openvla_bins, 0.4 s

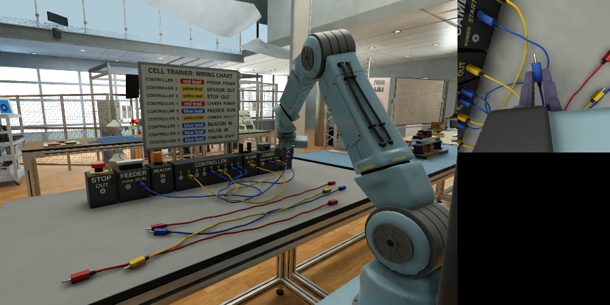R 229 14 1022, 14 81 57, 96 5 -29, 12. Base. Camera 293, -1 -99 -17

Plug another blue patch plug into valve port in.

153 113 165 126 74 118 0 128 128 128
